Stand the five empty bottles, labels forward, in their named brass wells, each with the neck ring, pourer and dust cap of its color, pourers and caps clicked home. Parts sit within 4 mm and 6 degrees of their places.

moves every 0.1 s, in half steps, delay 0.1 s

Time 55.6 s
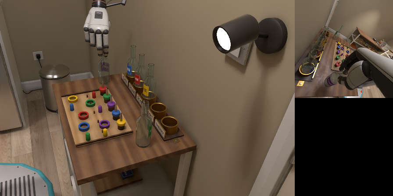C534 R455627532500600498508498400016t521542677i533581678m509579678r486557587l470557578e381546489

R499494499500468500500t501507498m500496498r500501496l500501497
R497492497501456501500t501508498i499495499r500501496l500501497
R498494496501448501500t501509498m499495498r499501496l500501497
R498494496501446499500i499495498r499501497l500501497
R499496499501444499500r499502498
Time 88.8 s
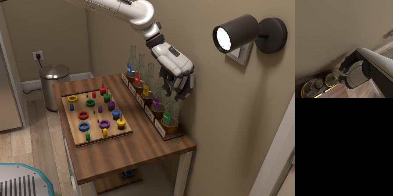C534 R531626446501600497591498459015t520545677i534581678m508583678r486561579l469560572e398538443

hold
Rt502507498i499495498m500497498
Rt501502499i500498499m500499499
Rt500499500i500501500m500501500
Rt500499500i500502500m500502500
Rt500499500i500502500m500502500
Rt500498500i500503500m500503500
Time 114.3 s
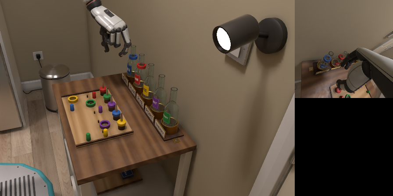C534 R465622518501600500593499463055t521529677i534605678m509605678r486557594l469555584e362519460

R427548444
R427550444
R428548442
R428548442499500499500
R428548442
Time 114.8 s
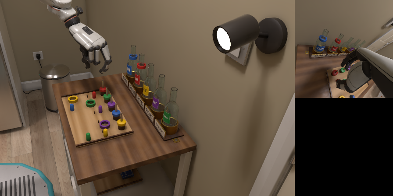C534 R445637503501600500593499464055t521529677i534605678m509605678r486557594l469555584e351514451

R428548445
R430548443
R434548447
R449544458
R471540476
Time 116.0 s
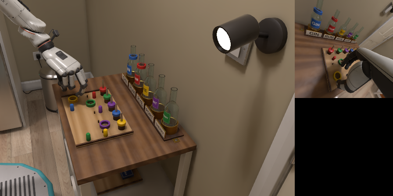C534 R426654488501600499593499463055t521529677i534605678m509605678r486557594l469555584e346512447

R501500501
hold
hold
hold
R500512497
R500526497
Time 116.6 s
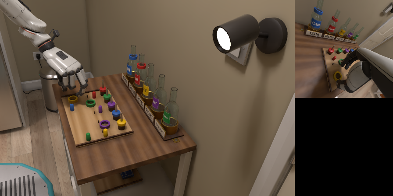C534 R426654488501600500593499463055t521529677i534605678m509605678r486557594l469555584e347512448

R500532497499500499500
R498530496
R497526497
R499522499
R499512499
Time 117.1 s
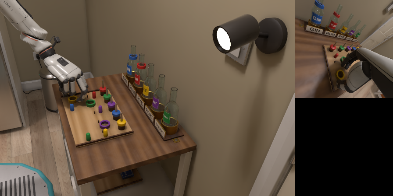C534 R426663488501600499593498463055t521529677i534605678m509605678r486557594l469555584e352514454

hold
hold
R501500499t500506500i500495500m500495500
hold
Rt500506500i500495500m500495500
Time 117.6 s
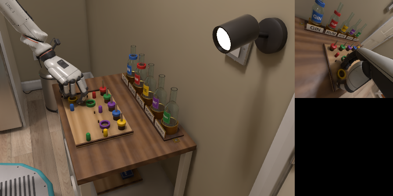C534 R426664488501600499593499463047t521532677i534601678m509601678r486557594l469555584e353515454

Rt500505500i500495500m500495500
Rt500505500i500495500m500495500
Rt500506500i500495500m500495500
Rt500506500i500495500m500495500
Rt500502499i500499500m500494500
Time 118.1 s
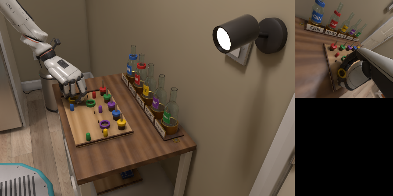C534 R426664488501600499593499463036t521537678i534594678m509594678r486557594l469555584e353515454

Rt500505498i500499499m500499499l501500500
R499500499t501509498i499497499m500498498r500500497l501501498
Rt501513497i499496499m500497498r500500496l501501496
Ri499495499m500495498r500500496
R501488499t501510498r500500496l501501496
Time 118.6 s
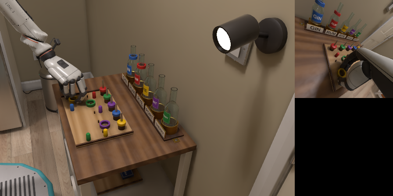C534 R426664488501600499593498463033t521539676i534594678m509594678r486557590l470556581e353515454

R501468499i499494499r500500496l501501497
R514450499r500501496l501501497
R540440501r500501496l500501497
R564438502
R579444502r500501496l500501497
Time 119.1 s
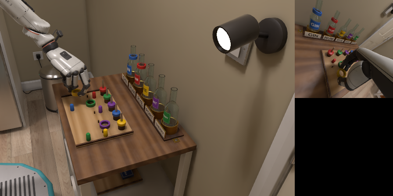C534 R434651488501600499593498463034t521539677i534594678m509594678r486558584l470558576e348512448

R585450502
R586450504501500499500r499501497l500501497
R586448504
R586450504r499502498
R588450505
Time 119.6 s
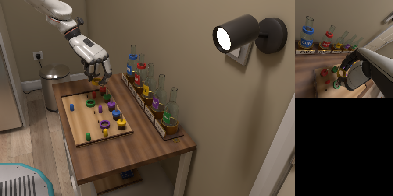C534 R458637489501600499593499464034t521539677i533594678m509594678r486559580l469559572e355514449

R586450504
R586448504
R586450504
R585450502
R585450502
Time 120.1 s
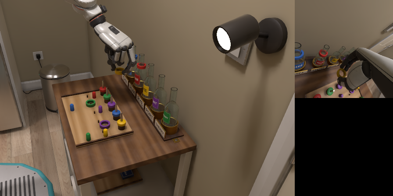C534 R482623491501600499593499463034t521539677i533594678m509594678r485560580l469559572e366518452

R588448502501500499500
R586450504
R585452502
R579460502
R564480502
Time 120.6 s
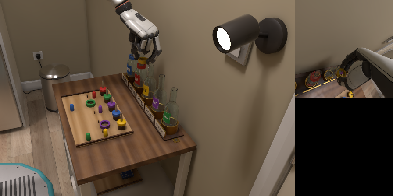C534 R506611491500600499593499463034t521539677i533594678m509594678r485560580l469559572e381527456

R534512501
R511522500
R501510499
hold
hold
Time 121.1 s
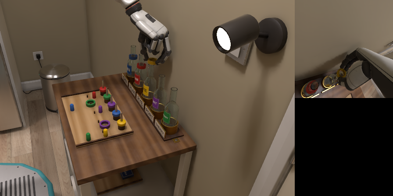C534 R511613492501600499593499463034t521539677i533594678m509594678r485560580l469559572e385530457

hold
hold
hold
R496498499
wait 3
R497502497501500499500
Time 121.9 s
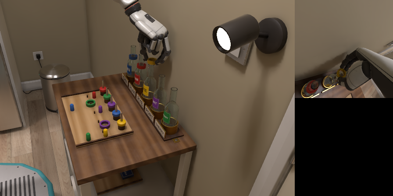C534 R511613492501600499593498463034t521539677i533594678m509594678r485560580l469559572e384530457

R494506497504500498500
R493508496
R496510496504500498500
R497516497
R497520497
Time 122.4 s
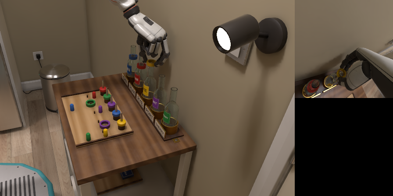C534 R510616492503600503593498463034t521539677i533594678m509594678r485560580l469559572e383529456

R499534499
R499544499
R499550499
R499542499
R499530499500500500500
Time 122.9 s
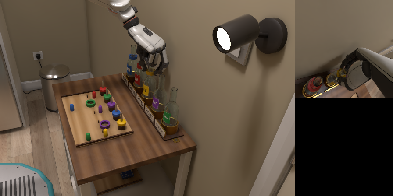C534 R510628492502600502593499463034t521539677i533594678m509594678r485560580l469559572e386531457

R497520497
R499508499
hold
hold
hold
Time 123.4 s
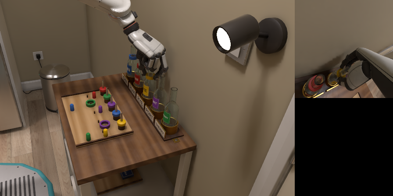C534 R510631492502600502593499463034t521539677i533594678m509594678r485560580l469559572e387532458

Rt500505499i500497499m500498499
Rt501500500i500499500m500499500
Rt500499500i500501500m500501500
Rt500499500i500502500m500502500
Rt500498500i500503500m500503500
Rt500497500i500503500m500503500
